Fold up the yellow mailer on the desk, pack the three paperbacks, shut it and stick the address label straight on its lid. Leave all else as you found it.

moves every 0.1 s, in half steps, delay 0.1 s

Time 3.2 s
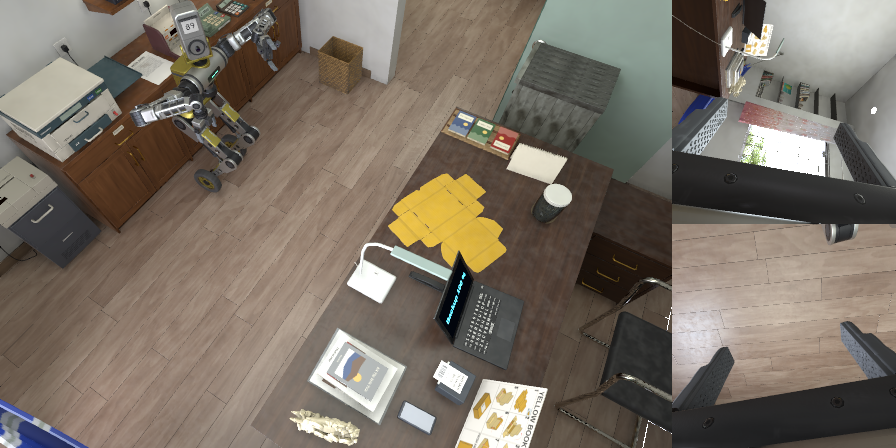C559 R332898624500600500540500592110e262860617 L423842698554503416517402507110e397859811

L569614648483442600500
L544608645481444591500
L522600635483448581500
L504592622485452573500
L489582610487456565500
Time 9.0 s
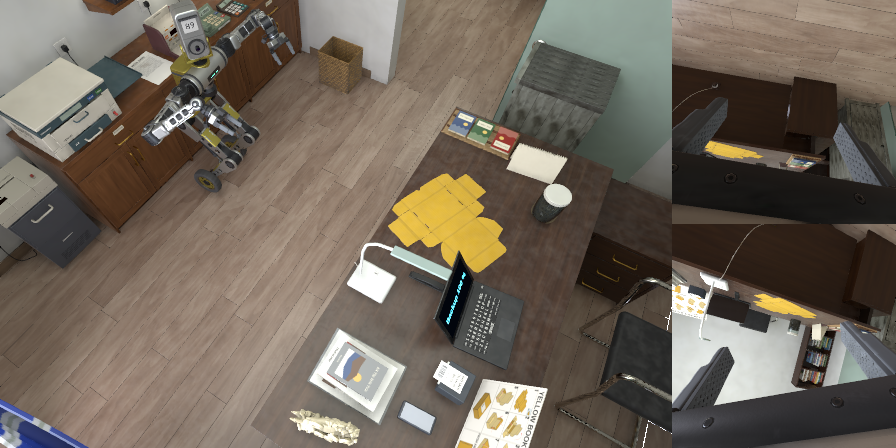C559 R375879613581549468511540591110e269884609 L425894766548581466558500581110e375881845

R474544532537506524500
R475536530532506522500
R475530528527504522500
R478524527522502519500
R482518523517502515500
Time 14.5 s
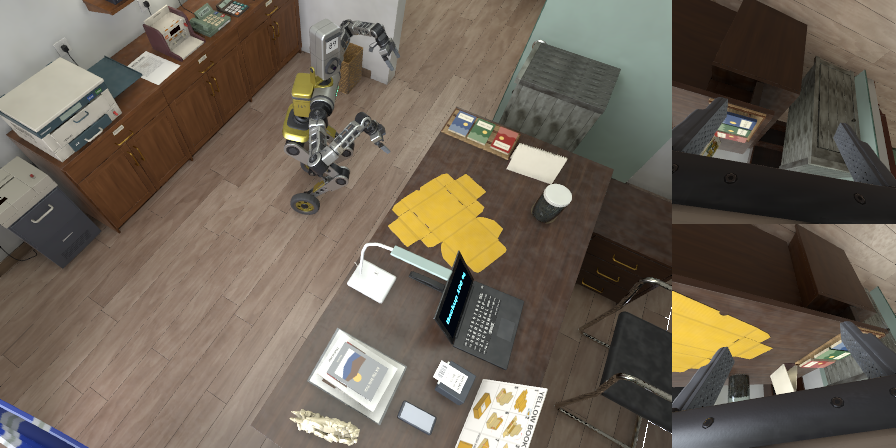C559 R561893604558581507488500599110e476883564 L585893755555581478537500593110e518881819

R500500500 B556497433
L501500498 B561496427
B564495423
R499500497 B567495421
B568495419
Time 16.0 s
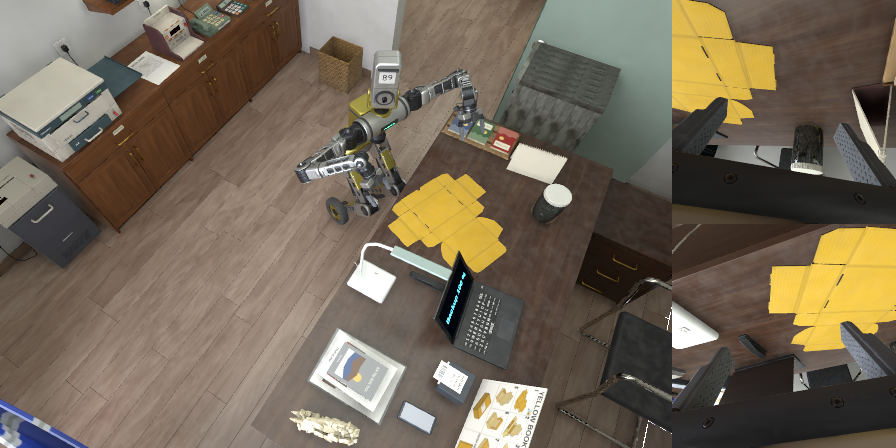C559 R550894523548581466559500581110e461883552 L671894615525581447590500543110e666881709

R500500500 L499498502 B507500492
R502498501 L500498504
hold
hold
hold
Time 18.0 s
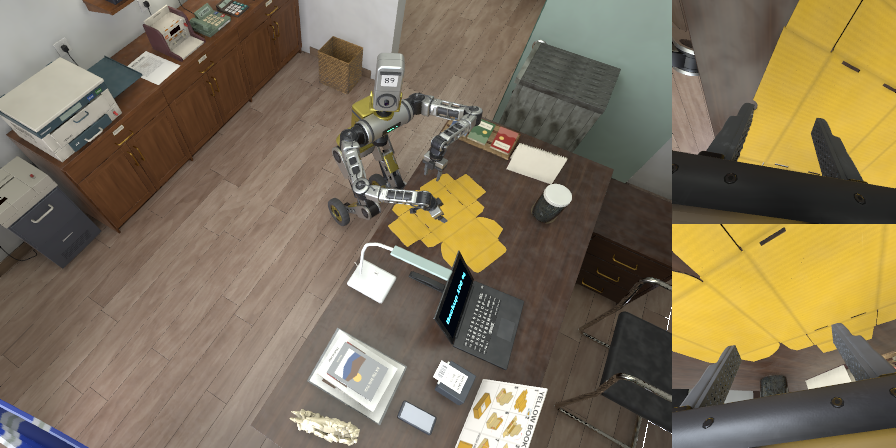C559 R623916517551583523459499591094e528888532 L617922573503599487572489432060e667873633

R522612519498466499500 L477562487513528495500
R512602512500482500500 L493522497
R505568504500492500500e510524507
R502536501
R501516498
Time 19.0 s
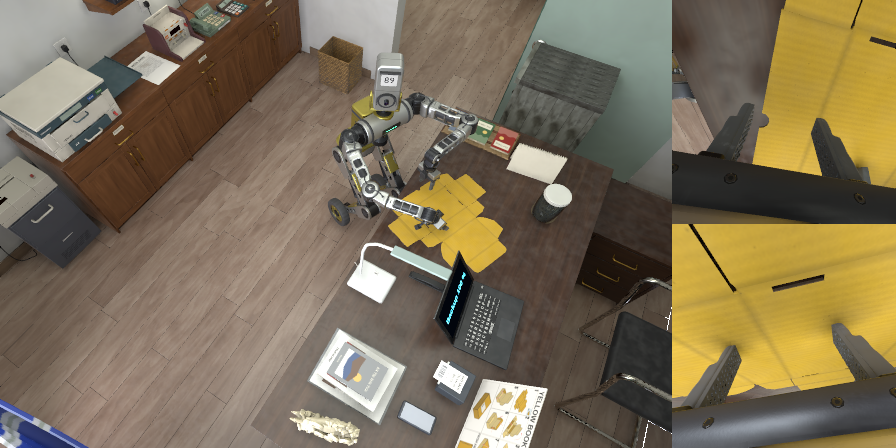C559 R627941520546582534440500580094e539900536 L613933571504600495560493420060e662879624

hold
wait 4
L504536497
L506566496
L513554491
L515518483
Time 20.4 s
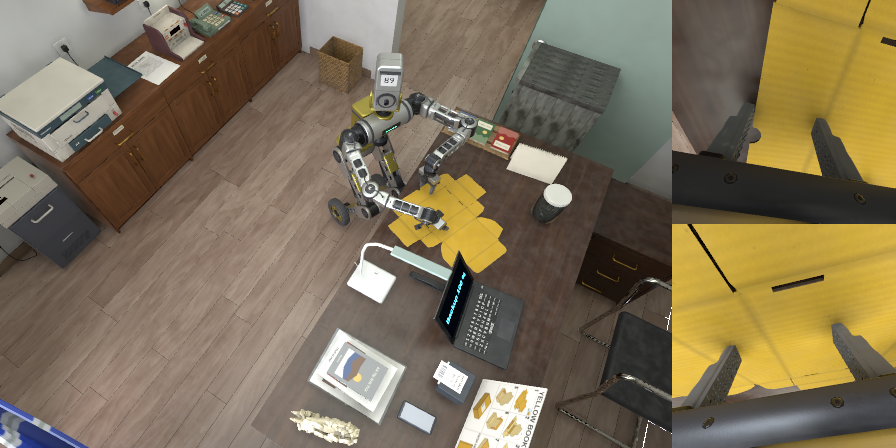C559 R627941520546582534440500580094e539900536 L615941569504600495560493420060e662884624

L513504482
L517494479
L511484485
L510472483
R498524504 L511466481
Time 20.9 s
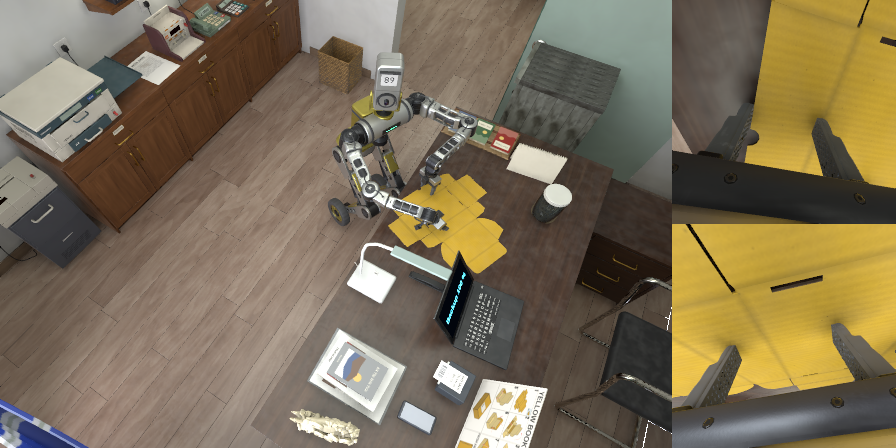C559 R627941520546582534440500580093e539900536 L616940568504600496559495420062e662883624

L517456475
L523450467
L526454464
L528462460
L532474456
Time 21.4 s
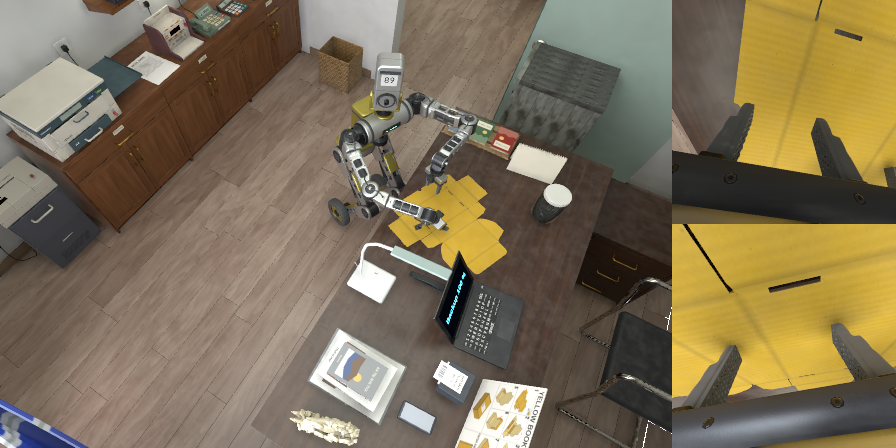C559 R627941520546582534441500580093e539900536 L621929561504600495560493420060e661878623

L535488450
L538504449
L537518451e483504481
L535530455
L531536459
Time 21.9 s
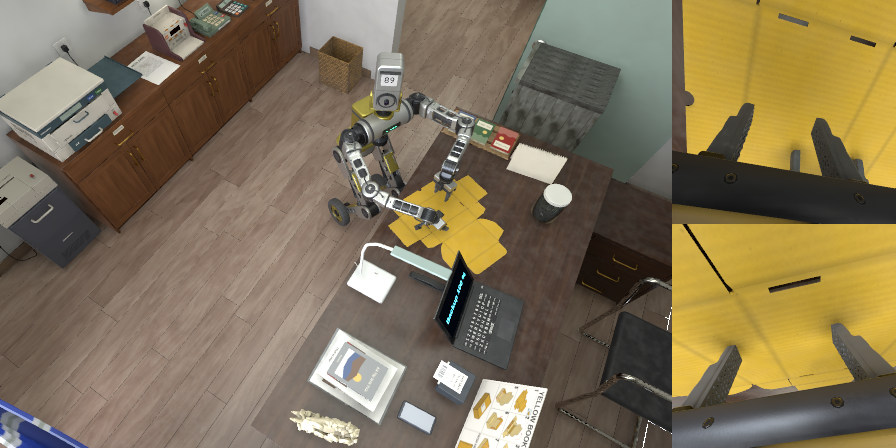C559 R627941520546582534441500580093e539900536 L630929549504600495560494420060e657878618

L524546467
L517538475
L511478485
L505418498500498500460
L504410524497478501460
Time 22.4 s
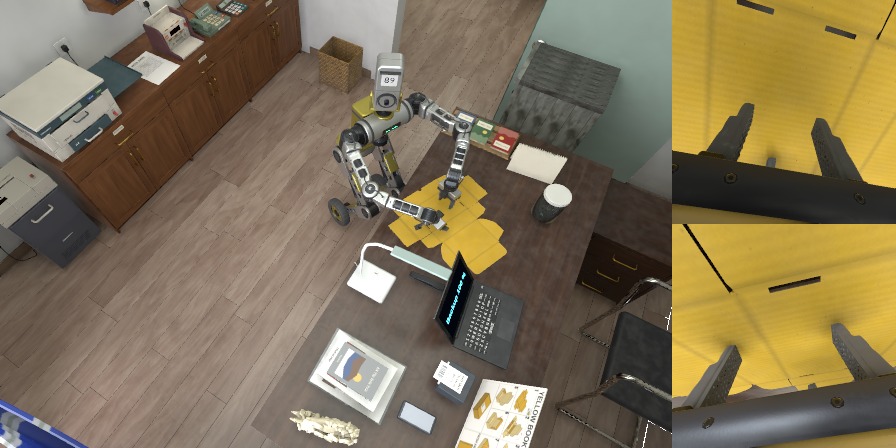C559 R627941520546582534441500580093e539900536 L635931542504600495560493420059e653881614

L509442551498454504460e535462543
L515476576497430505480
L516496592497414505500
L518506602497408505500
L517508603497408505500
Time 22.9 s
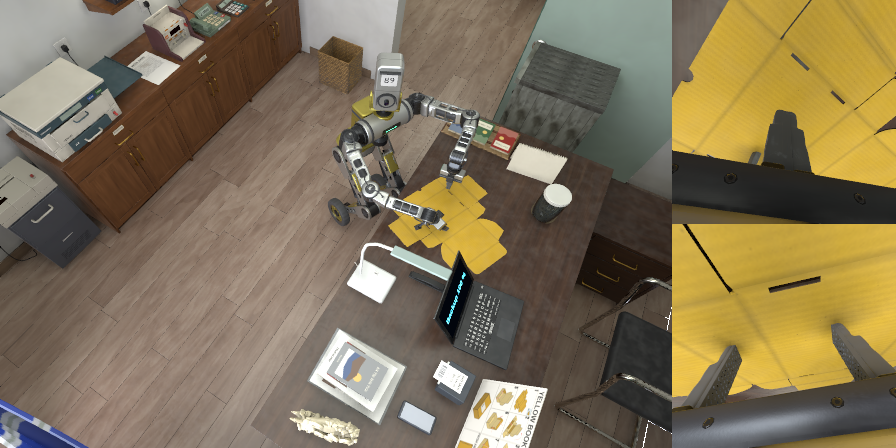C559 R627941520546582534441500580093e539900536 L638920560504600494593494464000e663874627

L517510603497406505500e544498590
L518510602497406505500e536498591
L518510602498406508500e529500592
L514508595499414506500
L509506560500444504500
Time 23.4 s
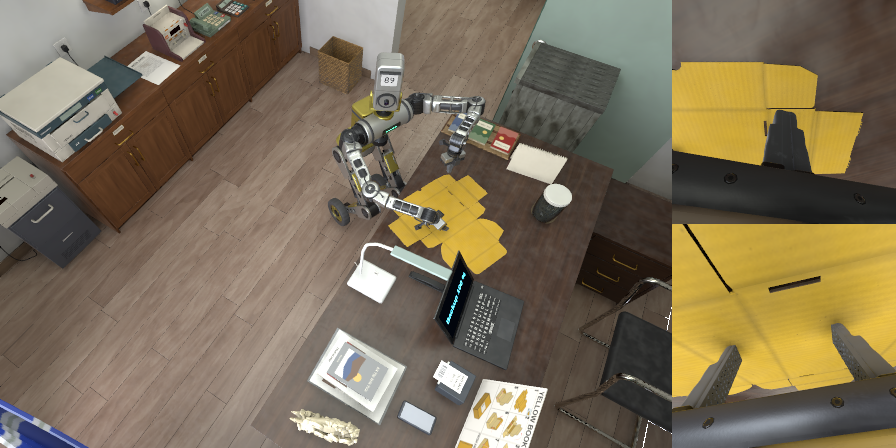C559 R627941520546582534441500580093e539900536 L643922587504600494589499546000e674874651

L505504522
hold
hold
L476496480503538499540
L456492466504570497540
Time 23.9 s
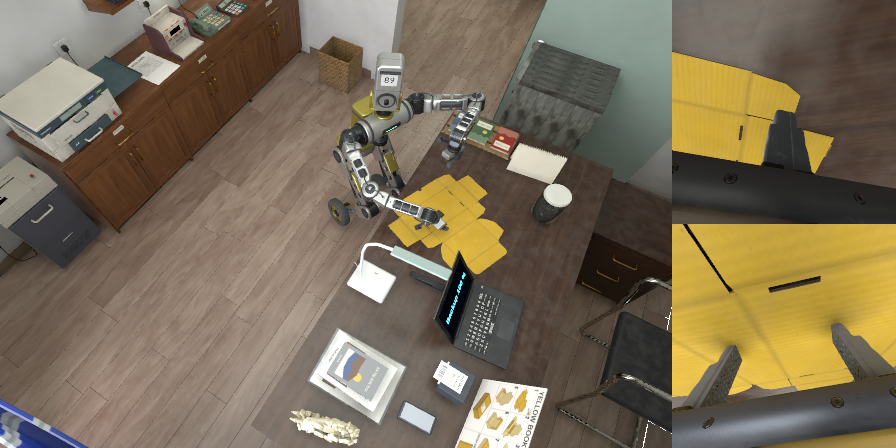C559 R627941520546582534441500580093e539900536 L643922592504600494582500558000e676874658

L465494472502554496540
L489498490501520498526
L501500498
hold
hold
hold
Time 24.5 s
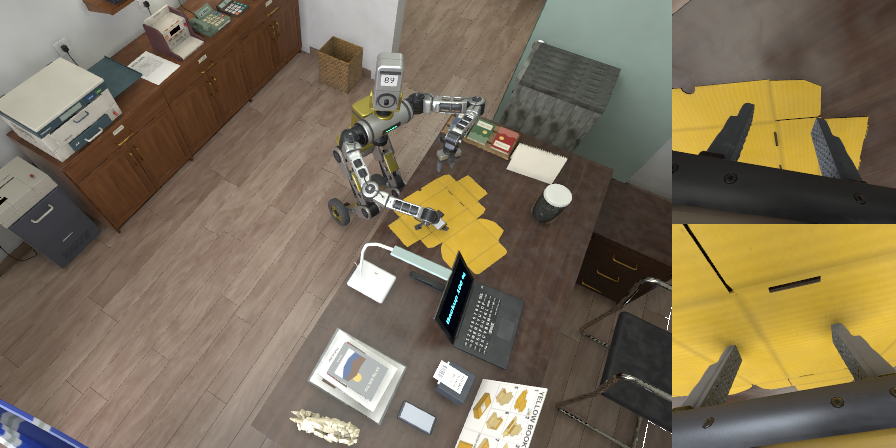C559 R627941520546582534441500580093e539900536 L637921587504600494596497529060e674874650

L478496481501536498500
L454490462504574497500
L443488453504592495500e473488432
L445486454504592495500e469486434
L444486455503592495500e468490438
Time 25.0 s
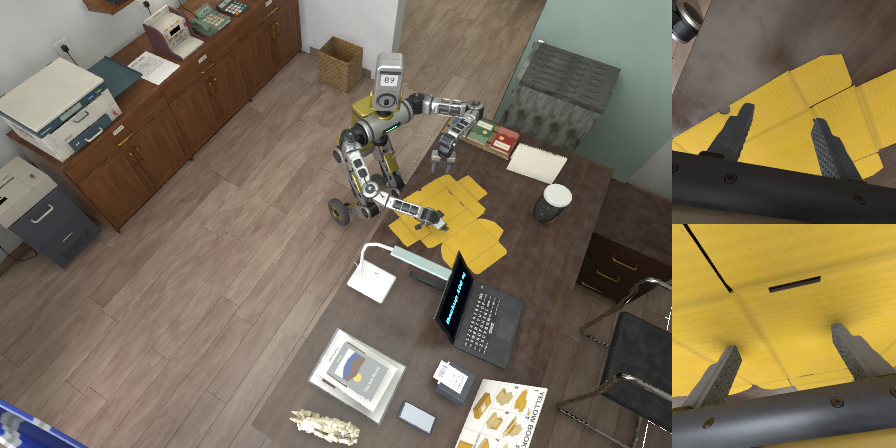C559 R627941520546582534441500580093e539900536 L628919580504600495597495478060e671873641

L444490455503590495500e465496439
L452508461504580497500e470506448
L462532468504564497500e479518461
L480572482501536498500e490534475
L494604490
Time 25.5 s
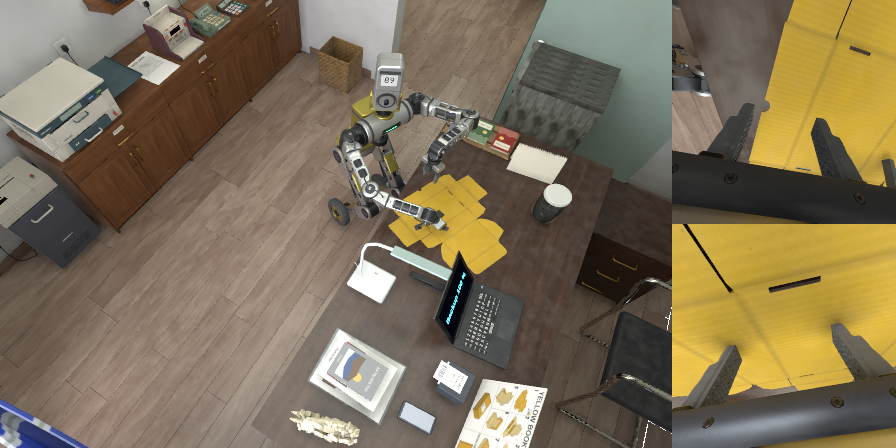C559 R627941520546582534441500580093e539900536 L615921570504600495560493420060e662873626

L502608496499502502500
L504588495
L511550487
L514518480
L511492485
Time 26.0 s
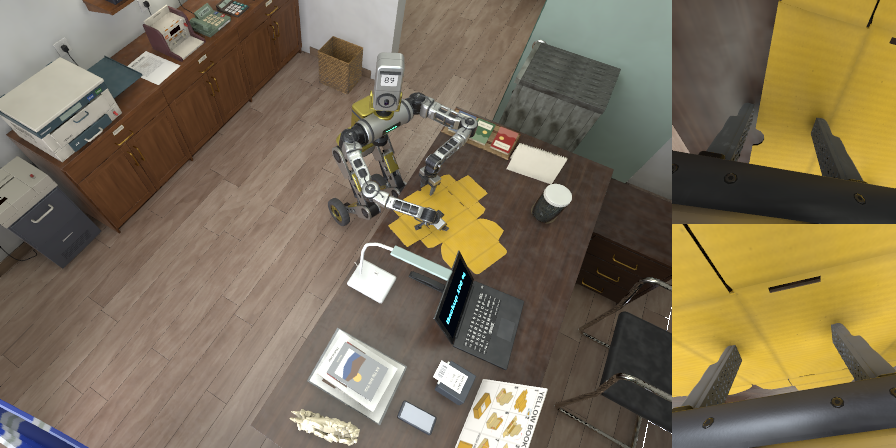C559 R627941520546582534441500580093e539900536 L616942568503600495558494419060e663885625

L505486494
L498494504
L492510512
L499514502
L512506484
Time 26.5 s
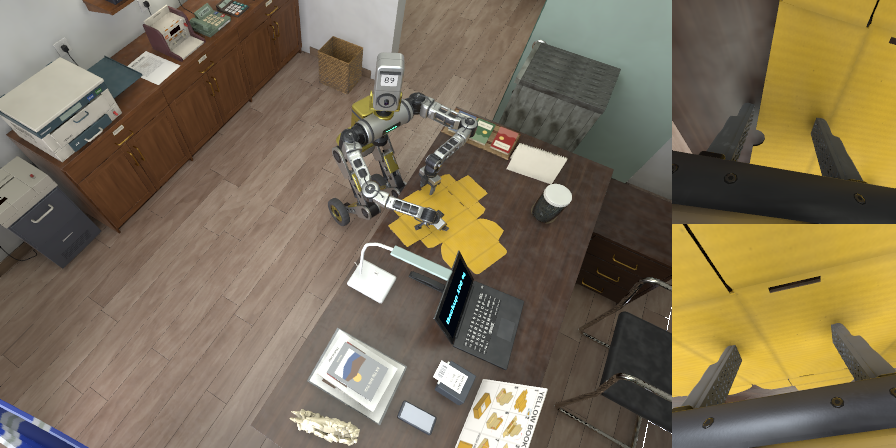C559 R627941520546582534441500580093e539900536 L616942569503600495558494419060e663885625

L518494477
L511484485
L510472483
L512464479e496472498
L517456473e496472498
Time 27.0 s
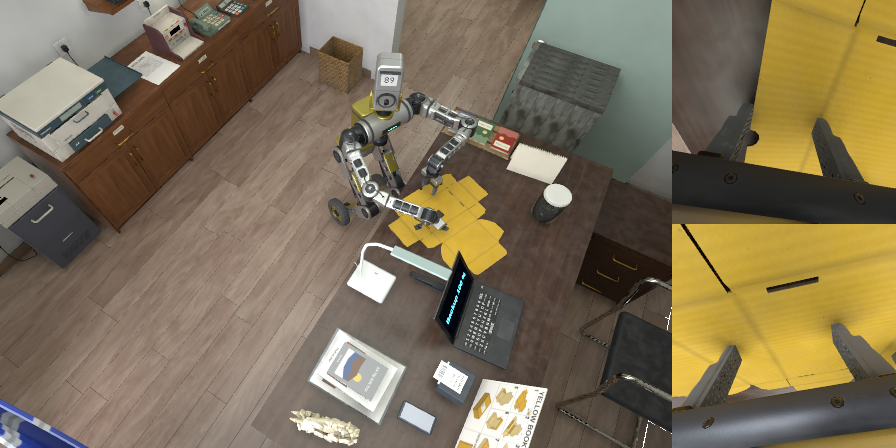C559 R627941520546582534441500580093e539900536 L618939567503600496558495419061e662884624

L523450467e494476495
L528452456e489474490
L533460449e486478487
L538476445
L540490444
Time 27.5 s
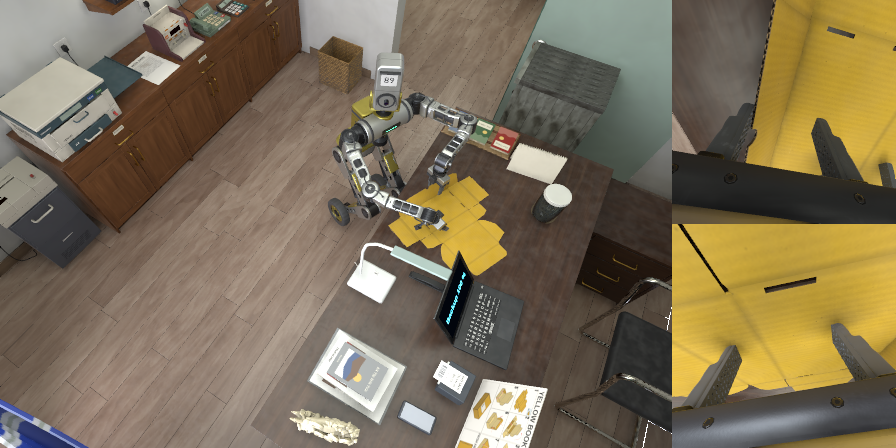C559 R627941519546582534441500580093e539900536 L623927559503600496558495419061e660877622

L542504445
L541518447
L537532451
L534546456
L528554465
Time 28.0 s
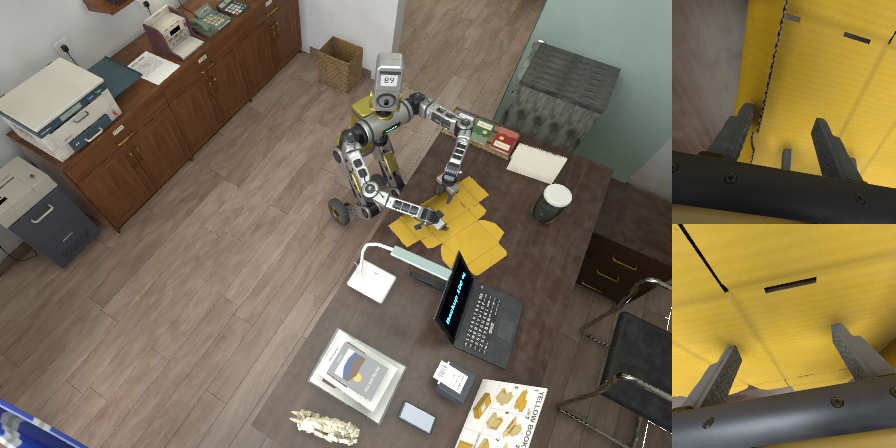C559 R627941519546582534441500580093e539900536 L633930546503600495558495419060e655879616

L519542474
L515490483
L513440491497496496460e496462500
L513422515495476497460e515450520
L511438547494452499460
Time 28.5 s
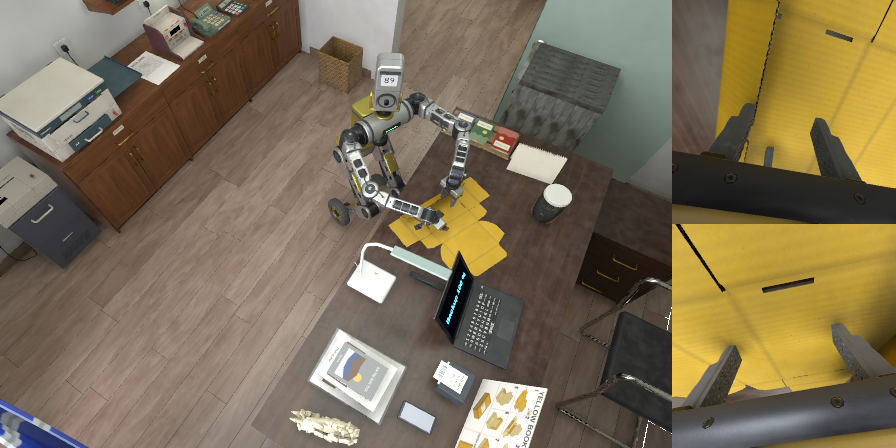C559 R627941520546582534441500580093e539900536 L636925542503600496561495421042e652879614

L515474576496430503473
L516496592496416505500
L516506601497408505500
L517508603497406505500e552498587
L517508603499408506500e544500588
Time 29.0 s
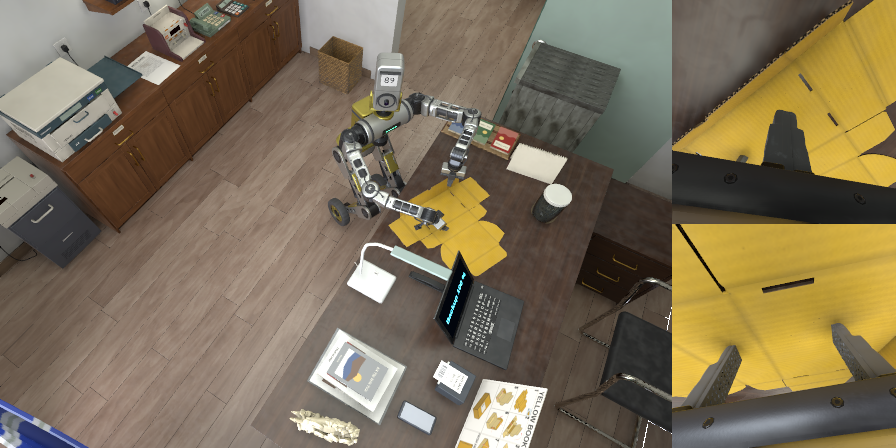C559 R627941520546582534440500580093e539900536 L640921564504600494598494479000e666875630

L517508603498408508500e538500591
L518510602497406507500
L517508595497412505500
L509506560500446504500
L502502523501480503500
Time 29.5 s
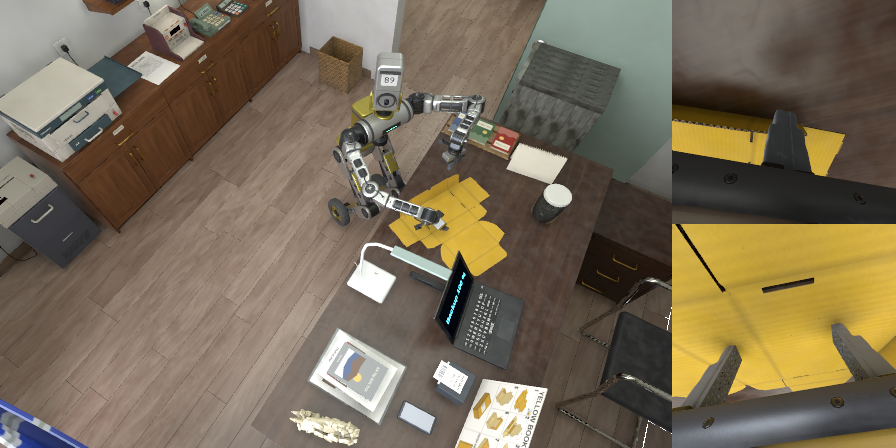C559 R627941520546582534440500580093e539900536 L644922590504600493583500556000e675875655

L499502502502496501500
hold
hold
L516536485495504496500
L531568473488506492500
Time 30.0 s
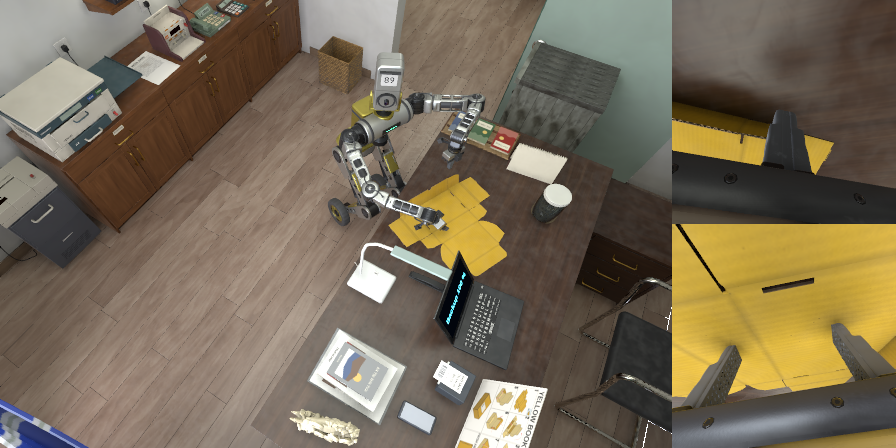C559 R627941520546582534440500580093e539900536 L644923591505600493581500559000e676876657

L535572468486506491500
L532552465488504492500
L532522462
L530496457e494490475
L523480442
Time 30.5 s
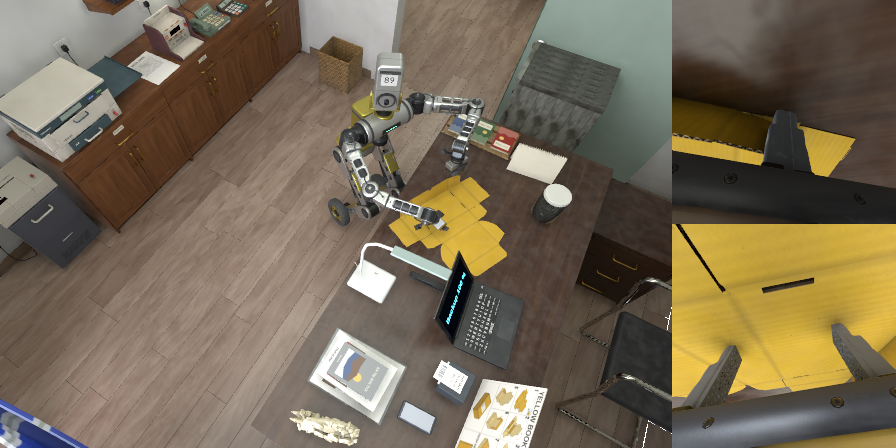C559 R627941520546582534440500580093e539900536 L653935582510598485583500556000e676882657

L511476430
L489480426
L468486432
L449494445
L435502460498500499500
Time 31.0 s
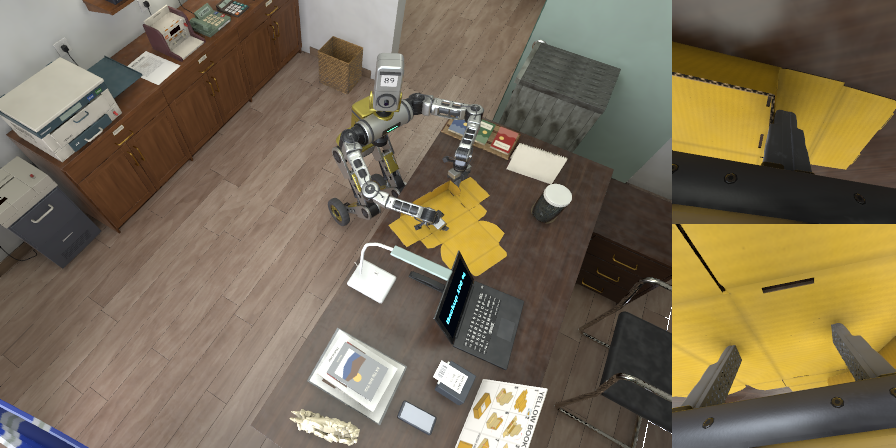C559 R627941520546582534440500580093e539900536 L651930565510598485583500556000e672879642

L428512483
L430510502
L462468506e492478489
L499424497500500500540e495456502
L552428483496500500540
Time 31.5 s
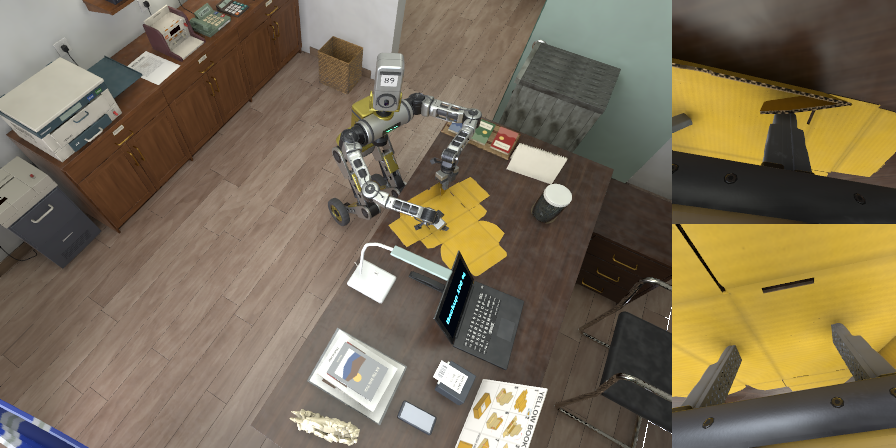C559 R627941520546582534440500580093e539900536 L636926562511598484583500556003e667878633

L592466471491500500527
L617494463489500499500
L622508459488500497500
L616526452488500497500
L609544448487498498500e499526493
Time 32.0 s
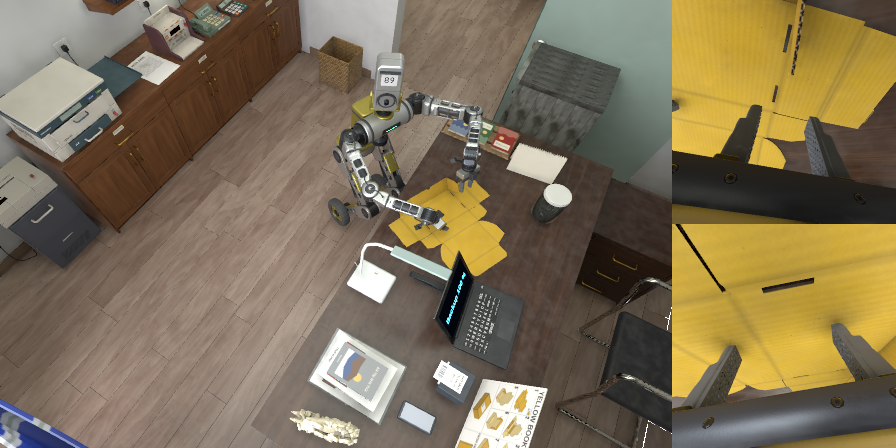C559 R627941520546582534440500580093e539900536 L662920553512596476583504555045e669876637

L600560444487498498500
L589566445488500497500
L555548464493500497500
hold
L502502496
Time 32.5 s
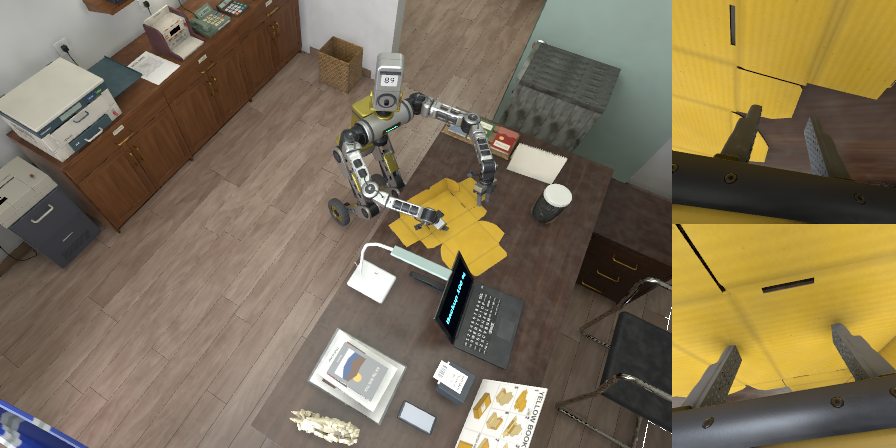C559 R627941520546582534440500580093e539900536 L682932542513594468583508556045e667884631

L501502498
hold
L501508498
L500536496
L497564492
L489552486
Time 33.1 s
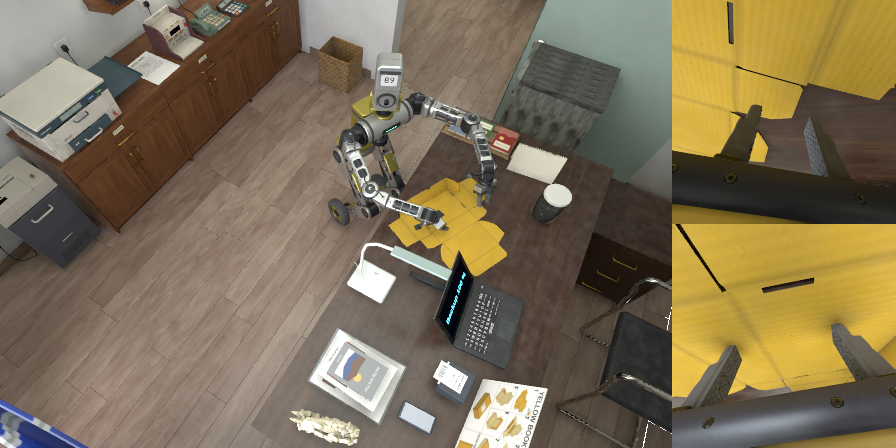C559 R627941520546582534440500580093e539900536 L682935542513594468583507556045e667885631

L481520484
L486504487
hold
L492494494
L492482494499500502500
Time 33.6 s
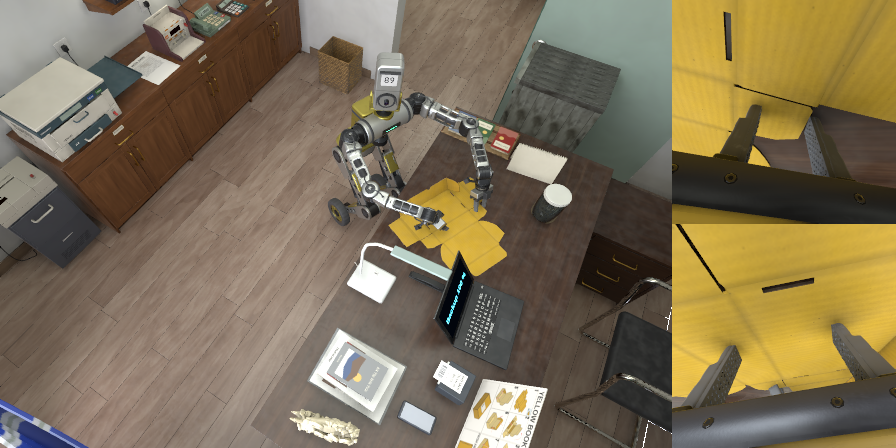C559 R627941520546582534440500580093e539900536 L680941540514594468583507556046e666888629

L489470490
L485462489e495476496
L476454482e491470487
L464448474
L452454466
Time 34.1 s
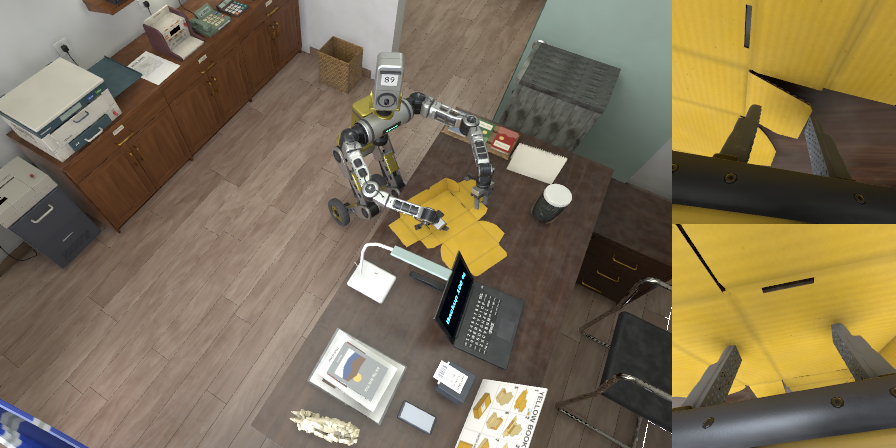C559 R627941520546582534440500580094e539900536 L679933539515594469582506557047e665884627

L442466459
L437486456
L436506454
L439528455
L447546459
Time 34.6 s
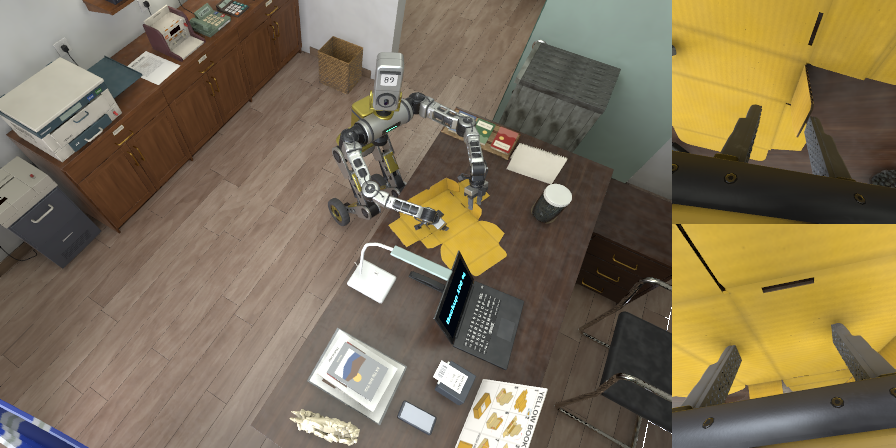C559 R627941520546582534441500580093e539900536 L665922530515594468582506556046e657879619

L456562466
L468570474
L473558478e482522482
L479544483497500501500
L489490490
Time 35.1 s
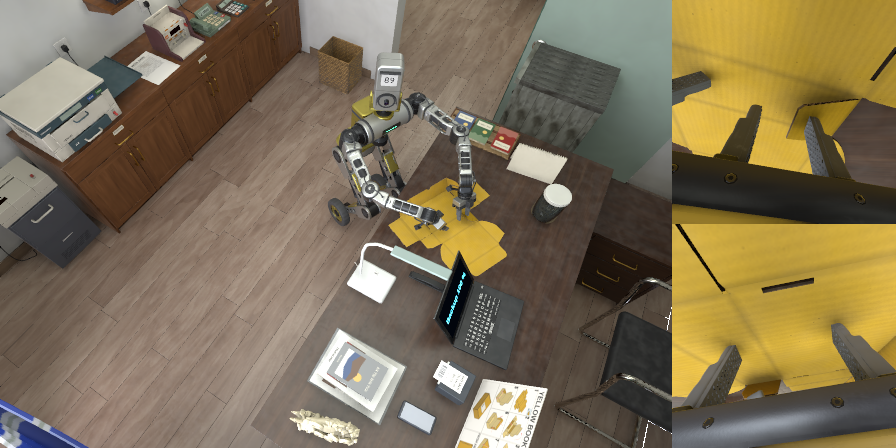C559 R627941520546582534441500580093e539900536 L654935522514594468582507556045e650884611

L498426499
L513404515504500502500
L529426536506500505500
L551458560510500507500
L566482580514502509500e554486555
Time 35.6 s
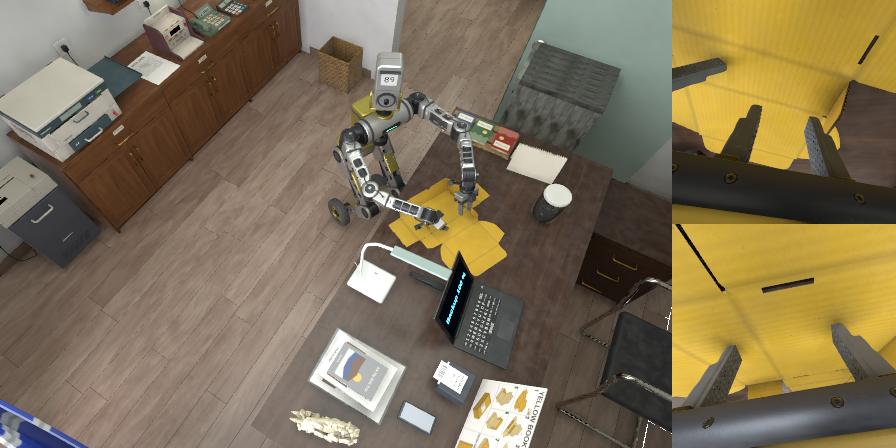C559 R627941520546582534440500580093e539900536 L655921524512594469582508556045e651878613

L572494590515502510500e555490562
L573496593515502511500e551494564
L570504591515502511500
L563516590515500510500
L550538590515500510500
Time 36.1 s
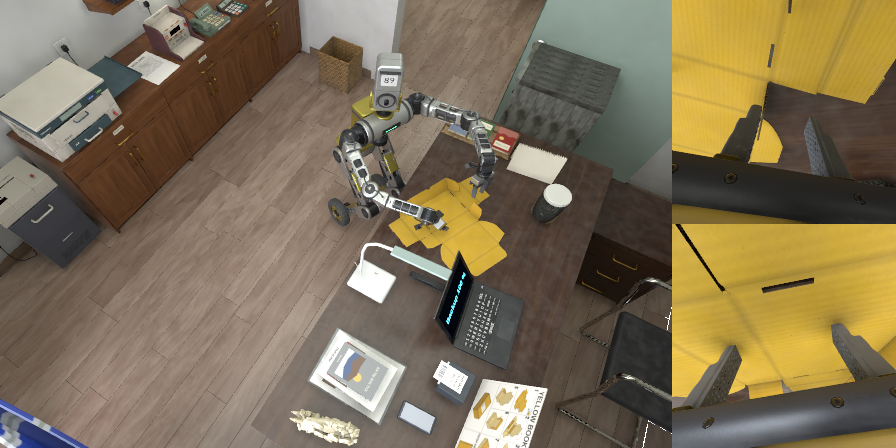C559 R627941520546582534440500580093e539900536 L673918548504598481583508556045e665876629

L541556591515502510500
L536568591515502510500
L533564584515500510500
L519542553510500507500
L507516519
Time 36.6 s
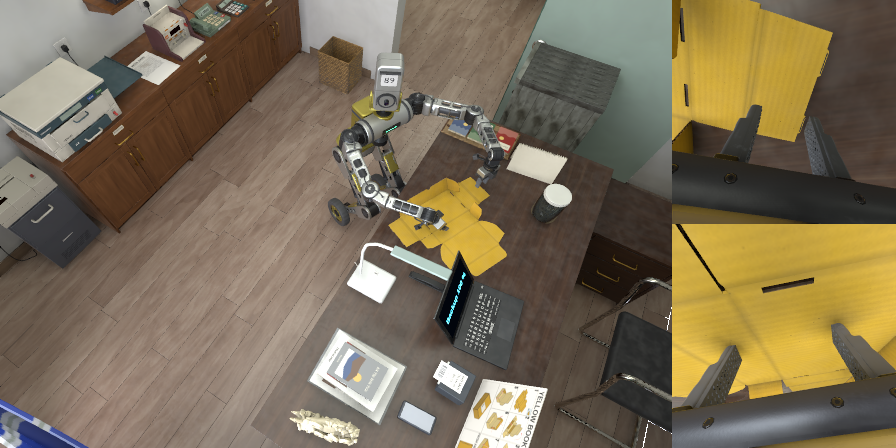C559 R627941520546582534440500580093e539900536 L684931572495600494582507556045e674883645

hold
hold
L497536496e500508500
L493566497e502520501
L486554493
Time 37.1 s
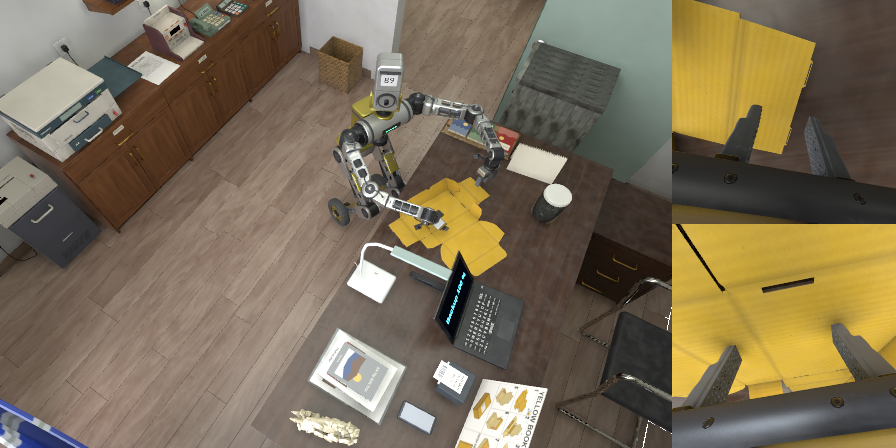C559 R627941520546582534440500580093e539900536 L684936574494600495582508556045e674885647

L482518487
L485492489
L495486496
L507496503
L514512507
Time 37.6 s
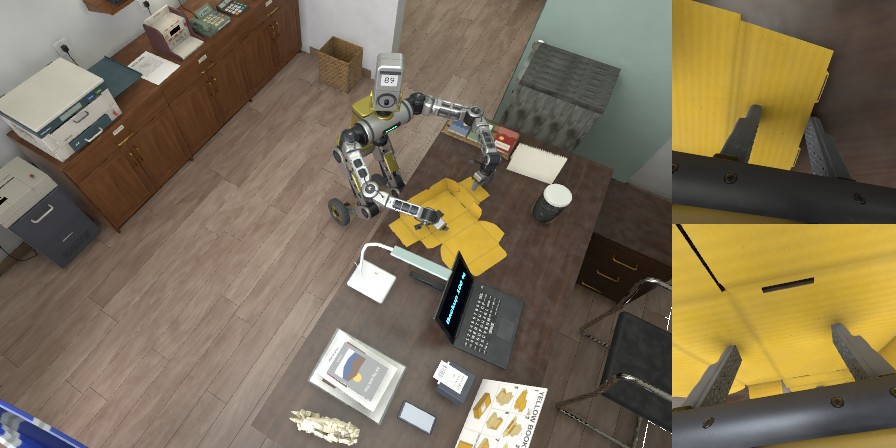C559 R627941520546582534440500580093e539900536 L682941573495600496582507556046e674887646

L506516501
L487506489
L481492484500502500500
L484478488498504504500
L481460484488502516500
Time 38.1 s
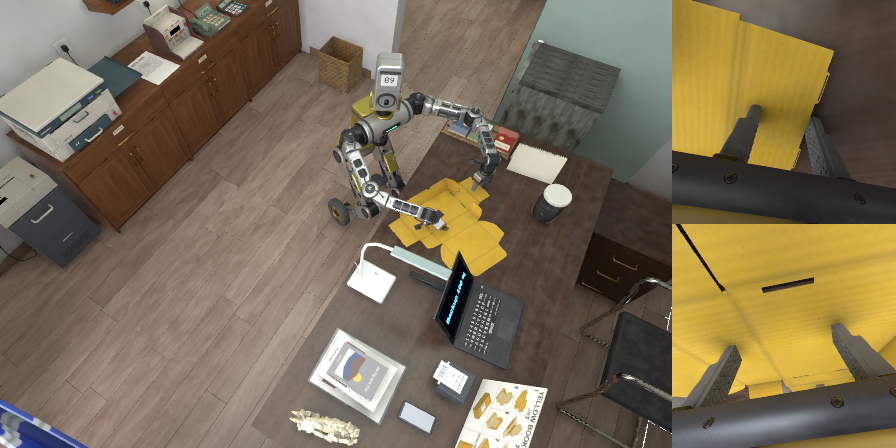C559 R627941520546582534440500580093e539900536 L682942573495600496582507556046e674887646

L474454481476502535500
L472470480458502564500
L477490482447502579500e510552540
L488498488e504532529
L494494490495500506500
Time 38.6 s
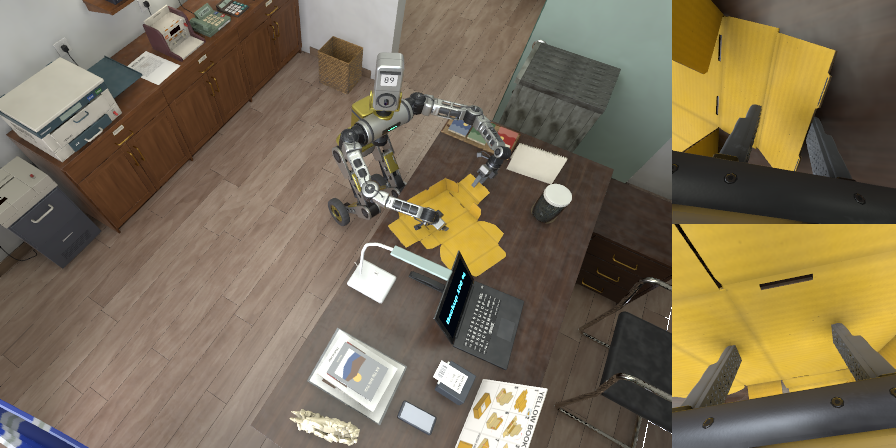C559 R627941520545582534440500580094e539900536 L678934570457586472572551548046e676892653

L493494492504500491500
L498498495503500495500
hold
L499502497
hold
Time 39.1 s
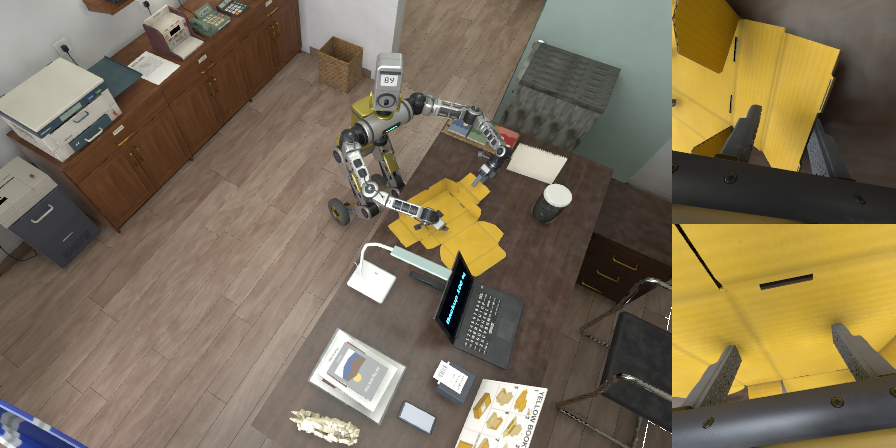C559 R627941520545582534440500580094e539900536 L677933570456585470571553547046e676892653

L499502497500500500460
L499502497500500500460
L497502496500500500475
hold
L508498502504500497500
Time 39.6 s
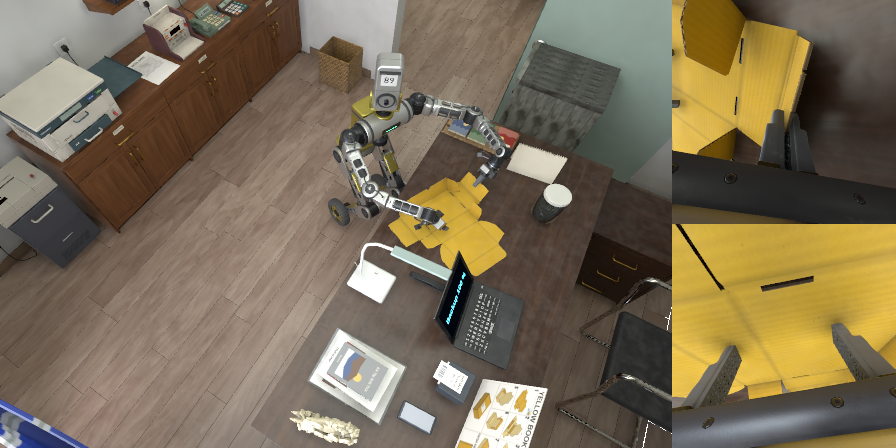C559 R627941520546582534440500580094e539900536 L676932569456584470570554547002e676892653

L499476497512500484500
L487450489522500468500
L470432479528500460500
L455426469529500458500
L442436459529500458500
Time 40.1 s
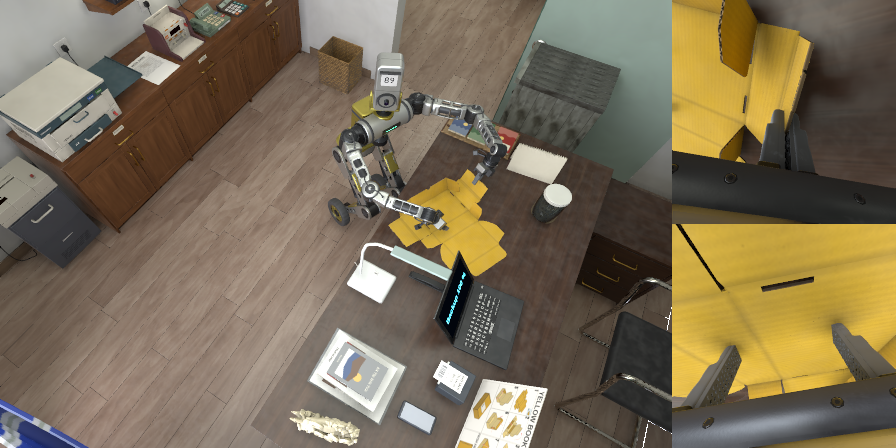C559 R627941520546582534440500580094e539900536 L671922566476595483579530553002e674884646

L435452455528500460500e446438410
L443470462522500468500e448452424
L457480470515500478500
L476490482507502490500
L487498489503502499528
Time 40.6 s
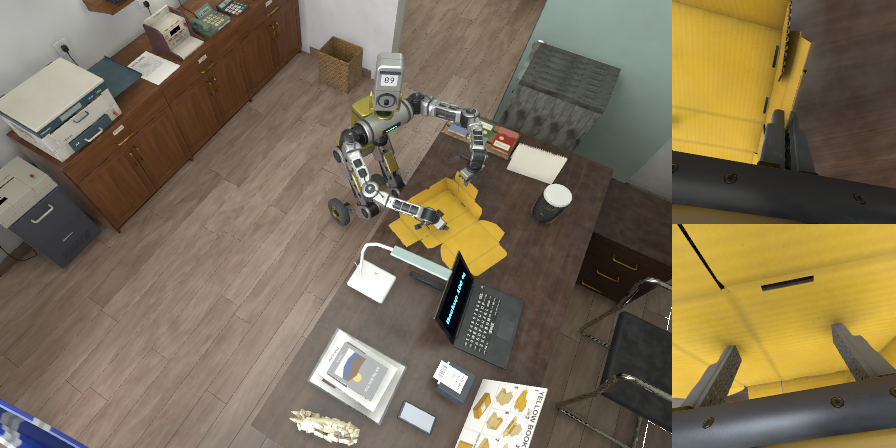C559 R627940520546582534440500580094e539900536 L657912556505600502583495556002e662871626

hold
hold
R501502498500500500500 L501502498500500500500
L503504499
hold
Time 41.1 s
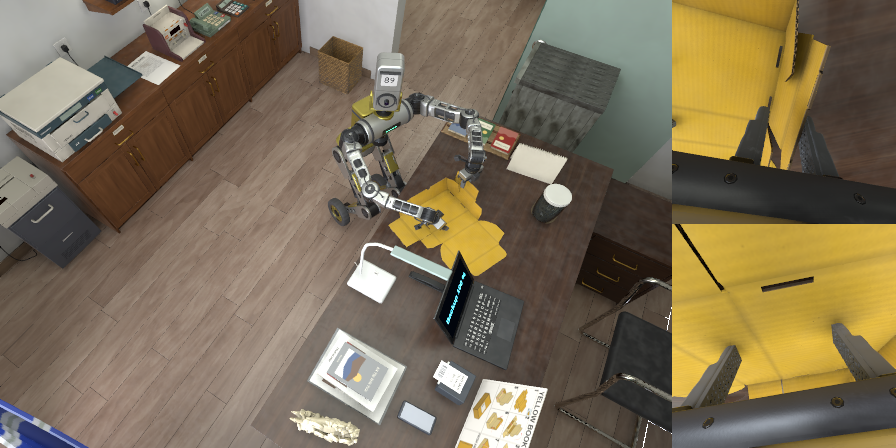C559 R627941520546582534440500580094e539900536 L657912556505600503583495555030e661870625

hold
hold
L495470496495514502540
L489442490488534503540
L478458481477566507540
L470498475468592511528
